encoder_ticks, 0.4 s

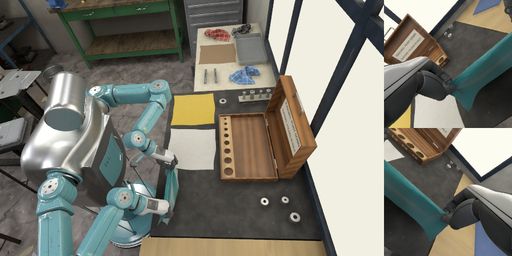R joints 100 72 -87 144 -125 81 -104, 431 -247 126, -1 0 -100, 100 -1 -1, 0, tips 16 42 123, 21 54 125, 5 53 124. L joints 103 6 -90 117 56 -102 106, 429 -42 129, -1 0 -100, -100 1 1, 0, tips 16 -45 122, 21 -57 125, 5 -53 124. Torso joints 221. Base. Camera 663 -535 1005, -12 63 -77, 99 4 -12
3185,2862,1057,3686,629,2970,862,0,16,42,123,21,54,125,5,53,124,3220,2120,1027,3376,2689,893,3255,0,16,-45,122,21,-57,125,5,-53,124,221,0,0,2048

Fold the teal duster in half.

3185,2862,1057,3686,629,2970,861,0,21,75,105,19,30,112,5,42,118,3220,2121,1027,3376,2689,893,3255,0,20,-75,104,19,-33,113,5,-43,118,221,0,0,2048
